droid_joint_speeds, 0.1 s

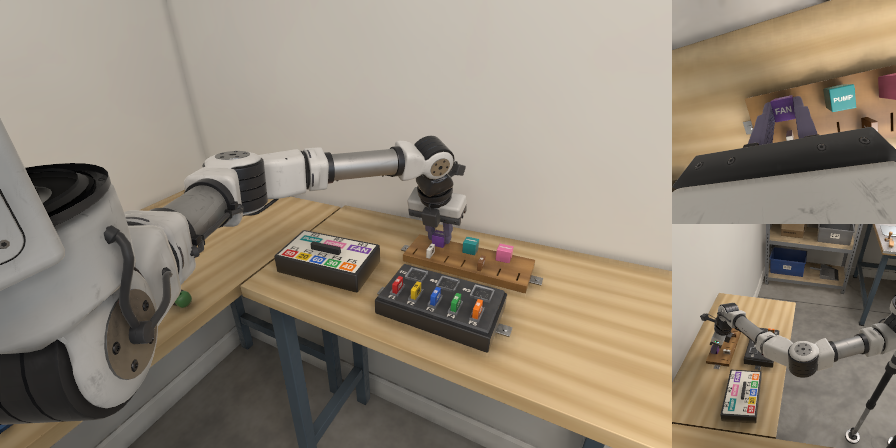R joints -32 85 93 74 108 71 -44, 929 -48 42, 34 1 -94, -1 -100 -1, 27. Torso joints 634. Camera 185 -286 496, 72 51 -47, 54 -84 -8

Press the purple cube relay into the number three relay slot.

[0.00, 0.00, 0.00, 0.00, 0.00, 0.00, 0.00, 1.00, 0.000]
